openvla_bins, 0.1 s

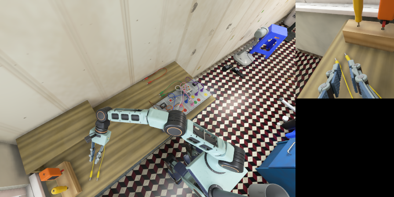R -298 336 753, -29 92 26, -94 -33 11, 20. Base. Camera 952, 4 -47 -88

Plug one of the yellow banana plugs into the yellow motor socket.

126 136 138 125 129 130 37 128 128 128
